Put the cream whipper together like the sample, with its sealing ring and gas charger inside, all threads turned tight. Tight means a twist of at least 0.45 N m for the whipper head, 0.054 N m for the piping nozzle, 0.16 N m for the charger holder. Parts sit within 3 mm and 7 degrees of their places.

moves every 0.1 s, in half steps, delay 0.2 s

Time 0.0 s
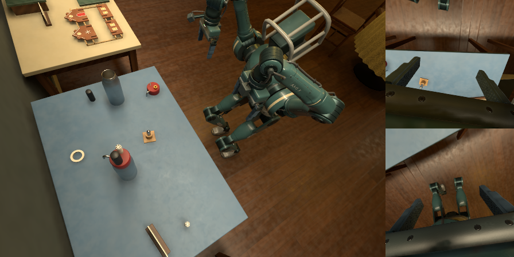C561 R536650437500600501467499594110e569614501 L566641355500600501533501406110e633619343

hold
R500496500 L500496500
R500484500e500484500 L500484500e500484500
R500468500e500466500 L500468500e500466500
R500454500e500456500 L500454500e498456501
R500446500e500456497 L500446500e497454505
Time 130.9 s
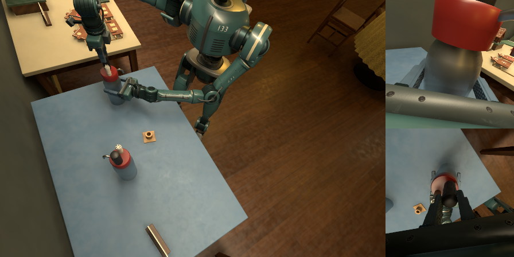C561 R428657412500600500505500600028e421619485 L424697409404509525525500597079e551693405

R500500500500616500500
R500500500500614500500
R500500500500614500500e503488503
R500500500500614500500
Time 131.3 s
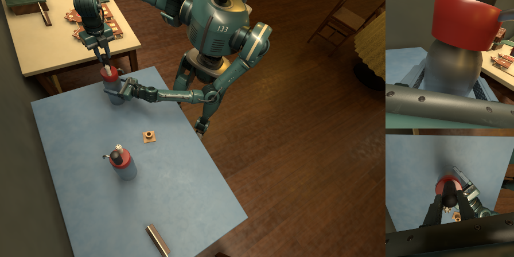C561 R428657412500600500579500562028e421617485 L424697409404509525525499597079e551693405

R500500500500614500500
R499500498500616500500
R499500498500616500500e504488502
R500500500500614500500
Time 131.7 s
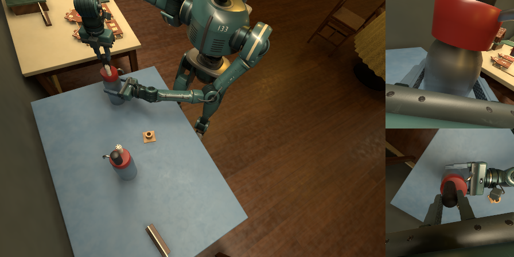C561 R428657412500600500598500481028e422616486 L424697409404509525525500597079e551693405

R500500500500612500500
R499500498500612500500
R499500498500606500500e503490500
R500500500500600500500
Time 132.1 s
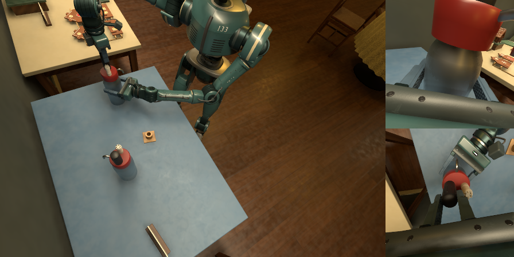C561 R428657412500600500549500413028e422614486 L424697409404509525525500597079e551693405

R500500500500594500500
R498500501500590500500
R498500501500578500500e503490500
R500500500500562500500
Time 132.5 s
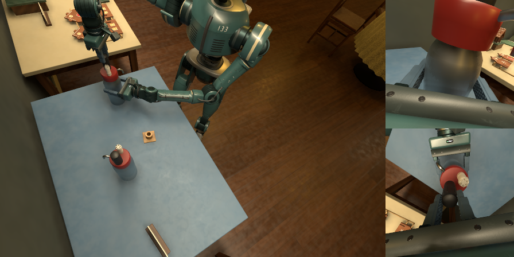C561 R428658412500600500476500403028e423612486 L424697409404509526526500597079e551693405

R500500500500534500500
R499500498500514500500
hold
hold
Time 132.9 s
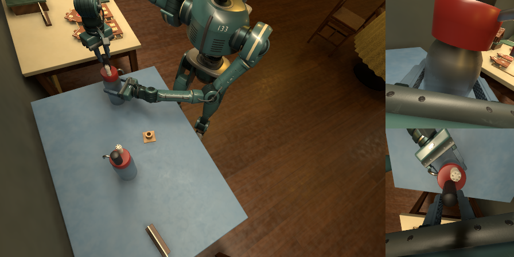C561 R428658412500600500439500421028e423611487 L424697409404509526526500596079e551693405

R502500499499502498511 L500500500498498501531
hold
R500500500
hold
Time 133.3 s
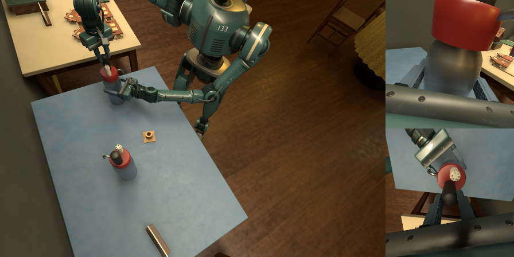C561 R428657412500600500437500423032e423611487 L424697409404508526526500596084e551693406

hold
hold
R500498500
R500492500 L507500496
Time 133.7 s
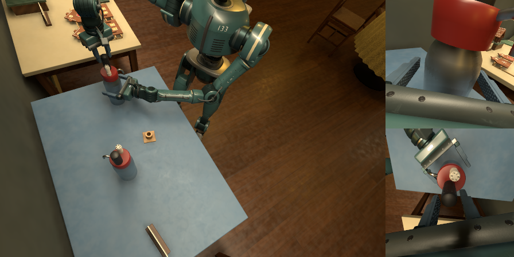C561 R428657412500600500436500423039e423611487 L424697409404508525525500597110e551693406

R500480500 L520498493e522506479
R500460500 L541498489
R502444499501500502515 L557494483
R502440499 L567494483
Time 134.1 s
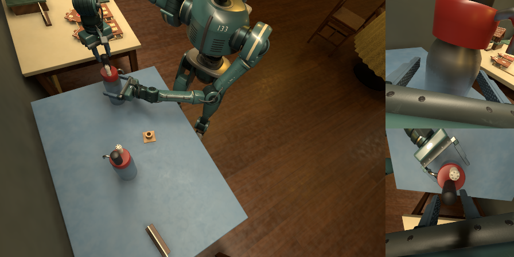C561 R428655412501600500436500423039e423610486 L426697409404508525525500597110e553694404

R500446500500500500529 L571494482
R498456501 L568494481
R500464500500500500520 L560494484
R500470500 L542496488500500500500
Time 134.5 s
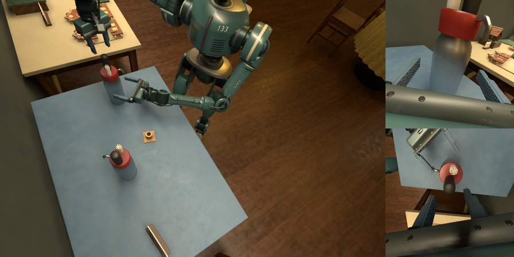C561 R428643412500600500436500423057e425606485 L440695405404508525525500597110e567698397

R500478500 L528498492e525500486
R500490500 L513498497
hold
hold
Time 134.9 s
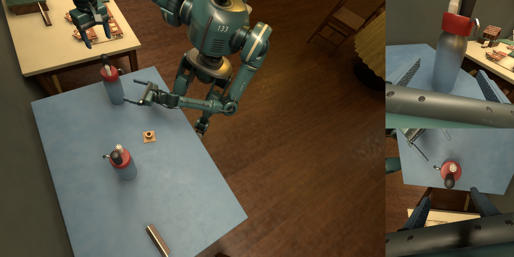C561 R428637412500600500436500423077e426604484 L450695402404509525525500597110e577700394

hold
hold
hold
hold
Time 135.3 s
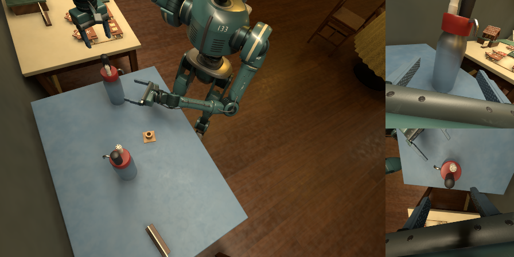C561 R428636412500600500436500423077e427604484 L450694402404508525525500597110e577699393

hold
hold
hold
hold
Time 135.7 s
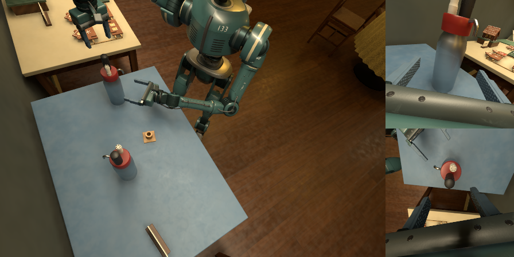C561 R428636412500600500436500423077e426604484 L450694402404508525525500597110e577699393

done
